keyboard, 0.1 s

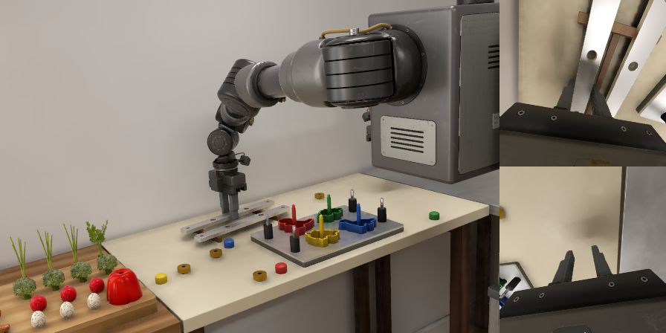R 379 415 1588, 0 100 0, 80 0 60, 34. L -92 480 1403, 0 100 0, 63 0 -78, 29. Base. Camera 1347, -2 24 97, 100 8 0

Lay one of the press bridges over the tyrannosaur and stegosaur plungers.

L> d12 r10 s5 e1 x10
